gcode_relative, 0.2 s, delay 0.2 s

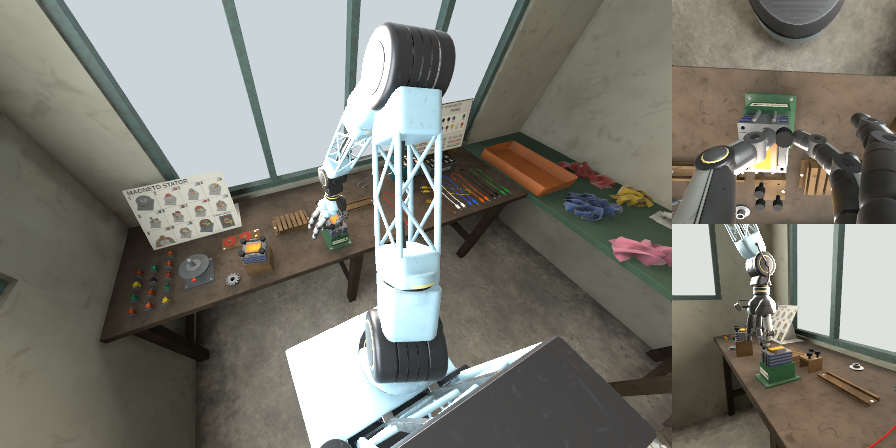R 617 -89 151, 0 1 -100, 6 100 1, 19, tips 0 -22 175, 30 95 176, 0 20 178, -30 97 176. Camera 11 171 925, 59 -27 -76, -42 -91 0

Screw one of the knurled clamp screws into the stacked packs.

G91 G1 X0.0 Y0.0 Z0.0 A0.0 B0.0 C0.0 S32.3
M100 (thumb) 0.0 -6.2 0.0
M100 (index) 0.0 8.2 -4.5
M100 (middle) 0.0 5.8 0.0
M100 (ring) 0.0 8.9 -4.7
